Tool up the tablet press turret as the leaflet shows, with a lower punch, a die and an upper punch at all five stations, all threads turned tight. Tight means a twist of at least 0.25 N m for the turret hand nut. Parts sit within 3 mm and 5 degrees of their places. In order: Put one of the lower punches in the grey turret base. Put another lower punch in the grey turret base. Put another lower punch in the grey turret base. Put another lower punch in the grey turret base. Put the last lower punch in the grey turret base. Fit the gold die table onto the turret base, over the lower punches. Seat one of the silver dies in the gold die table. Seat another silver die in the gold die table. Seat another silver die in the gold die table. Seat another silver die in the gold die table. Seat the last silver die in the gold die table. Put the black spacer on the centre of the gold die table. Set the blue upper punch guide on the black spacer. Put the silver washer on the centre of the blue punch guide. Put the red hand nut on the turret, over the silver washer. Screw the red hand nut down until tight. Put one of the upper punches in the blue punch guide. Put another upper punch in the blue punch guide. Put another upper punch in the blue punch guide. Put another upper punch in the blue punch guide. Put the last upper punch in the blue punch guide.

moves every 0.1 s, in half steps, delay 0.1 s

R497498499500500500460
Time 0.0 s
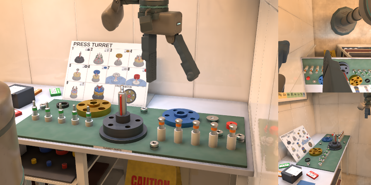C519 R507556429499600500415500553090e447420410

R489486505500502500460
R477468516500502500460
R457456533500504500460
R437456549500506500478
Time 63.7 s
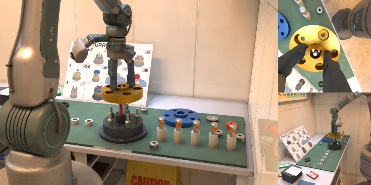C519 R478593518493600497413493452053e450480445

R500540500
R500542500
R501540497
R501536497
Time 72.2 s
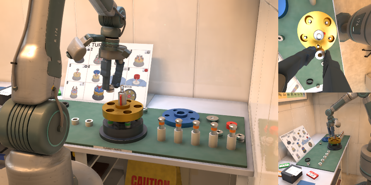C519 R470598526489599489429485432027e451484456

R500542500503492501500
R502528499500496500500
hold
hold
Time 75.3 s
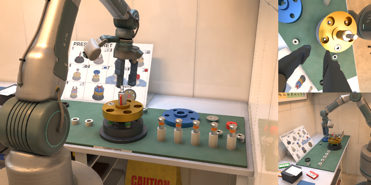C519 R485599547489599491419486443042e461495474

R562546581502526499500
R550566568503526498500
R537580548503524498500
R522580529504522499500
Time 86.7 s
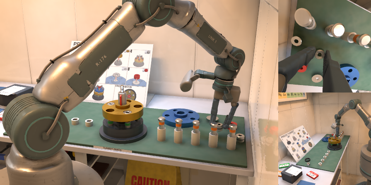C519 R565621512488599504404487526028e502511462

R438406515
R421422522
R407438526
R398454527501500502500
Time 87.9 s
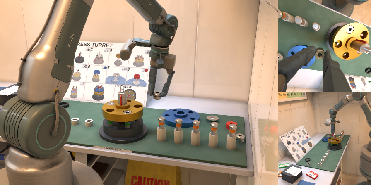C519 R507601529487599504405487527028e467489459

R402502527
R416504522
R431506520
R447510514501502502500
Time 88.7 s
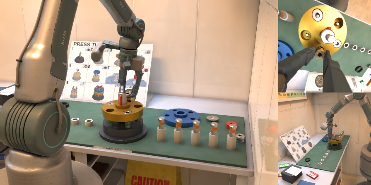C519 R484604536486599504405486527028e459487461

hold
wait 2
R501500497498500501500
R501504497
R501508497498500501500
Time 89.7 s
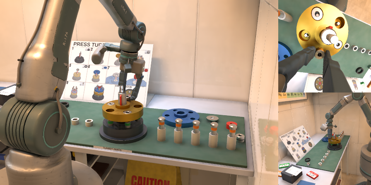C519 R484608536485599503405485527028e460489463

R499508498
R501504497
hold
hold
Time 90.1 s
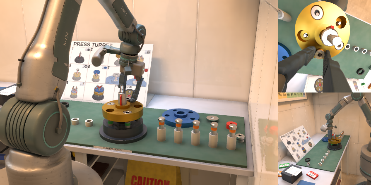C519 R484609535485599503405485527028e460489464

hold
R499496498500500500510
R497494499500500500505
hold
R499492498
R499478498
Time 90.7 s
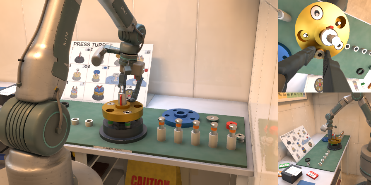C519 R484609536485599503405485527028e460489464

R501454497
R525444491503506498500
R569458480507518496500
R604478471508528494507
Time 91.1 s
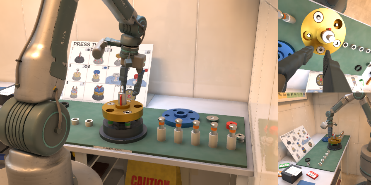C519 R489600534487599506406486532033e460486458

R616490468510534493500
R618492467511534491500
R618494467511534491500
R619496466511532491500
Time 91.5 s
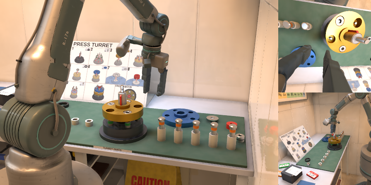C519 R513599528494599515415487552040e466486453

R619498466509532489500
R619498466509532489500
R618498467509532489500
R619502466508530487500
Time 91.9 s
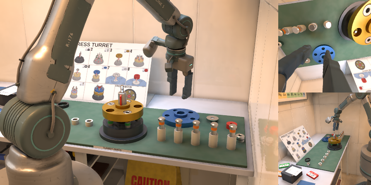C519 R537599521503597522428487568040e474488451

R618506467508528487500
R618512467508528487500
R616518465508528490500
R613530468506526491500
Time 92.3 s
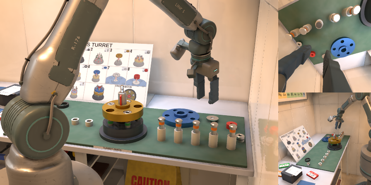C519 R561601514515596525442488580040e483492450

R609542468504524492500
R595556473503520493500
R577566478501518494500
R554570483501514497500
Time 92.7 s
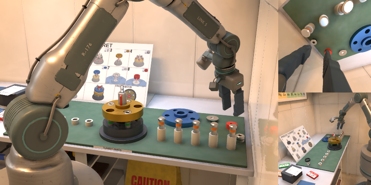C519 R580612508521595525454487588040e496500452

R532568491499510498500
R516556494500506500500
R506542498500504500500
R501524497
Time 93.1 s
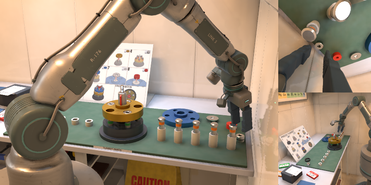C519 R585624507522595524459487590040e503507454

hold
R497500499
hold
hold
hold
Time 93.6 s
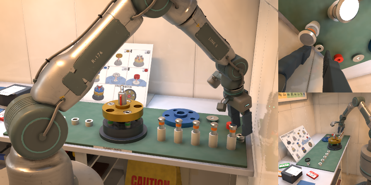C519 R585626507522595523459487590040e503508454

R497500499
R494516499
R490534499500502500500
R492536498
R496526498499500498493
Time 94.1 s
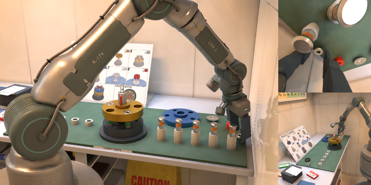C519 R584631507522595523460487591040e505510456

R499510496
R500502493500500500479
hold
hold
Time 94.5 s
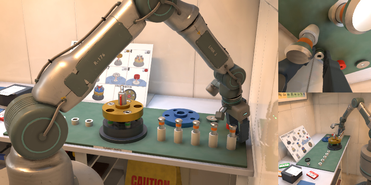C519 R585633506522595523459488591028e505510455

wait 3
R497482499
R497456499
R493424500
R486400497
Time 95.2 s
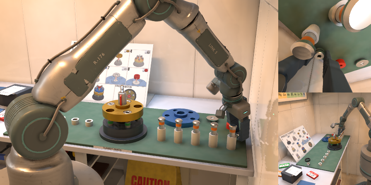C519 R585628506522595523459488591028e503507454

R472390497500502500500
R453390495
R431408493500502500500
R410432491
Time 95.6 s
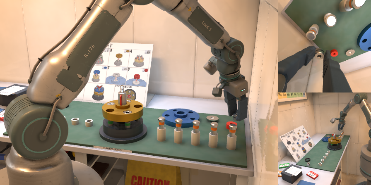C519 R578607505523595523460488591028e490495449

R392462490500502500500
R382484490
R378496490501502502500
R380498489
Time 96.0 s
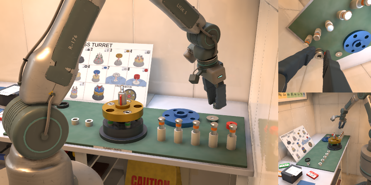C519 R557601503524594523461488591028e474485443

R380498489
R380498489499502503500
R380498489
R380498489
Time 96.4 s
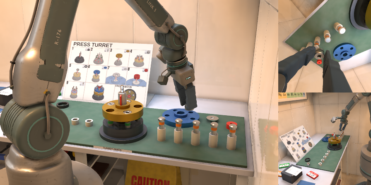C519 R533601502524594523463487592028e459480437

R380498489501500502500
R380498489501502502500
R379498492
R379498495
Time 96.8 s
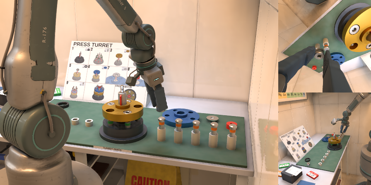C519 R509600500524594523464487592028e446476428

R380498504
R383500516499502503500
R395500534
R413500553502502503500
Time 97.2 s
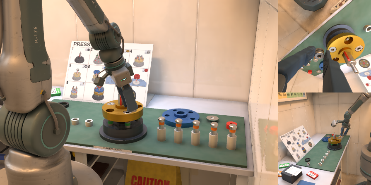C519 R485601502525594522465487593028e441476423

R434502563
R452506561
R469512547
R481516529
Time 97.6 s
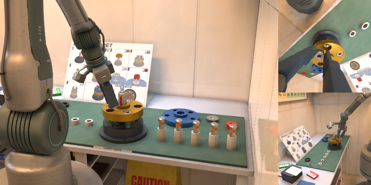C519 R473602513524594523466487593028e442477431

R491514516
R496506505
hold
hold
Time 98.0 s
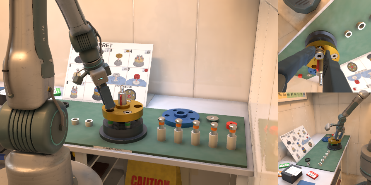C519 R472604517523594523465486593028e442477435

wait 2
R499500498
R499504498501500502500
R499508498
R501510497
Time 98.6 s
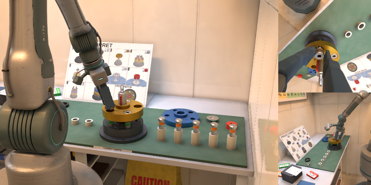C519 R471605517523594524466485593028e442477435

R501510497
R499506498
R499500498
hold
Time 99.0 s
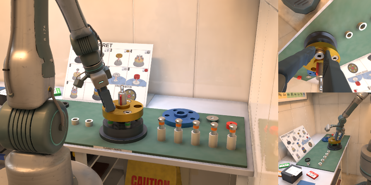C519 R471607517523595524466485593028e443477437

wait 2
R501498497500500500510
R499496498500500500505
R499494498
R500492500
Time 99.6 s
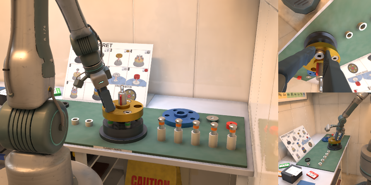C519 R471607517523595523466485593032e442477437

R500484500
R500464500
R489448505501498502500
R460454529501490502500
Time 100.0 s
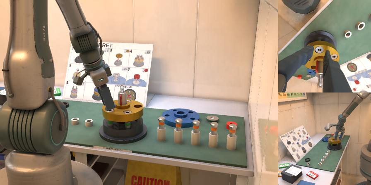C519 R471602517523595524466485593033e441477432

R430472554498482501508
R414488570495476503500
R410494570495476503500
R410494570496476505500
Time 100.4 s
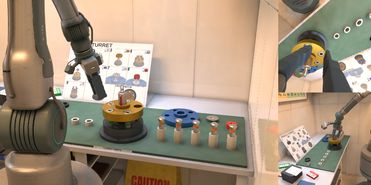C519 R458597528518595524454486588041e440478439

R407494570496476505500
R408496571497476507500
R408498571497478507500
R410500570497480507500
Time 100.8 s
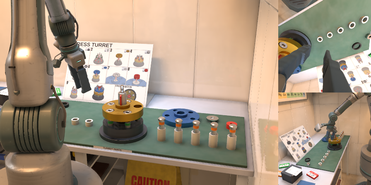C519 R440597543512596524441488580041e436481450

R410500570497480507500
R411502572498480508500
R410504570498482508500
R411510569498482508500
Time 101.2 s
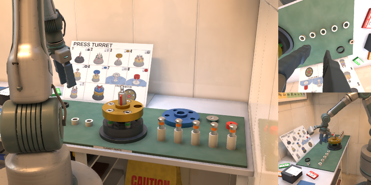C519 R422597558505597522432487572041e430487464

R411514569498482508500
R413524568498482508500
R415532567497484509500
R419546562496486508500
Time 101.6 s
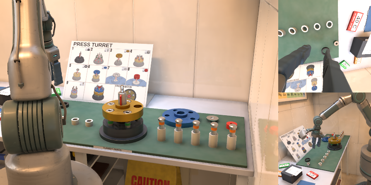C519 R404602572498598520424486563041e423496478

R429556555494486509500
R444566542493488507500
R462570530492492506500
R478566517492494506500
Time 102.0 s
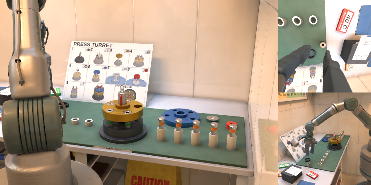C519 R391614583492599514419486557041e418510491

R488556508491496504500
R494540502493498504500
R497526499497498502500
R501512497
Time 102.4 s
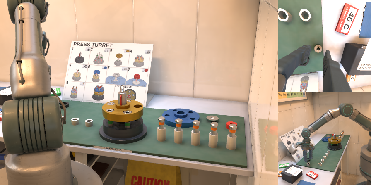C519 R388624585490599508418487556041e416517497

hold
R501498497500500500500
R501496497
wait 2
R501502497
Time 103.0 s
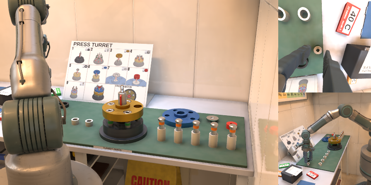C519 R388626585490599507418487556041e416518497

R502520496
R504534495
R503534498
R503520498501500502492
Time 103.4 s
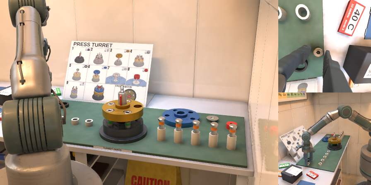C519 R388631584490599507418487556041e416520499

R504508495
R506498494500500500478
R504496495
hold
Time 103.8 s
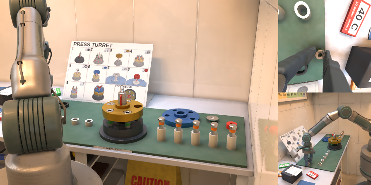C519 R389633584489599507418487556027e417520499

hold
hold
R501496497500500500490
hold
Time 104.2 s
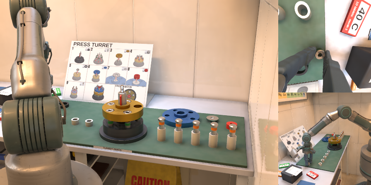C519 R389633584489599507418487556026e417520499

hold
R501488497
R502462496500502500500
R508434494501506502500
R524408489501510502500
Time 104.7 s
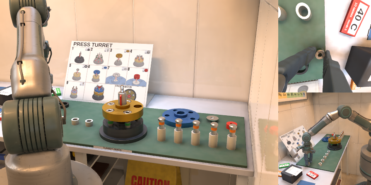C519 R389629584489599507418487556026e417517497

R544400483500514500500
R565406475500518500500
R584422468500520500500
R598440463500518500500
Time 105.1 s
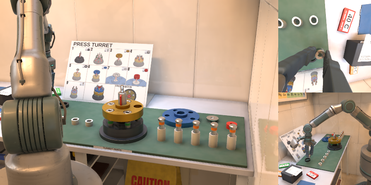C519 R399611580489599509425486565026e425505488

R606452460499518498500
R609466458499518498500
R611474457499518498500
R614484458500518500500
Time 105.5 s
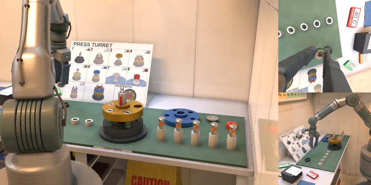C519 R420602572490599511434486574026e434496478

R615488456499518498500
R615492456499518498500
R614494458499520498500
R614498458500520500500
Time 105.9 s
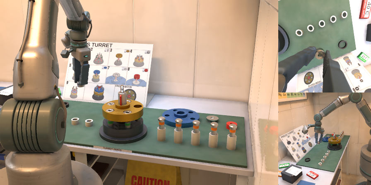C519 R443600564491599512444486582026e443491471

R614498458500518500500
R615498456501518497500
R614496455501518497500
R613498453499518498500
